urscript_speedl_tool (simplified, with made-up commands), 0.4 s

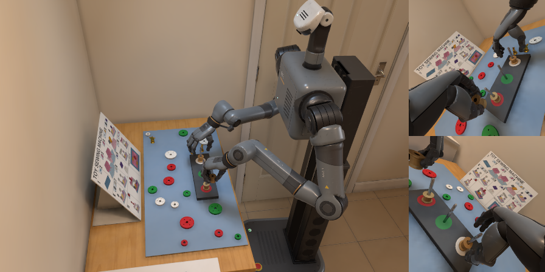R 3 1088 1250, -5 100 -2, -91 -6 -40, 57, tips 17 10 124, 27 84 125, 6 83 125, -16 81 121. L 55 1044 1032, -6 100 2, 93 6 -37, 13, tips 16 -33 123, 25 -63 125, 6 -61 125, -13 -56 121. Base. Camera 1181, 1 63 78, 100 -2 0

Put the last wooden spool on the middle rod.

right: speedl(in_tool([-0.061, 0.061, -0.044, 0.04, 0.00, -0.06]), a=5)
right: rq_move(70)
right: set_thumb([0.000, 0.000, 0.000])
right: set_index([0.000, 0.000, 0.000])
right: set_middle([0.000, 0.000, 0.000])
right: set_ring([-0.001, 0.008, 0.000])
left: speedl(in_tool([0.163, -0.135, -0.049, 0.00, 0.00, 0.00]), a=5)
left: rq_move(254)
left: set_thumb([0.000, 0.000, 0.000])
left: set_index([0.000, 0.000, 0.000])
left: set_middle([0.000, 0.000, 0.000])
left: set_ring([0.000, 0.000, 0.000])
set_base([0.000, 0.000, 0.000])
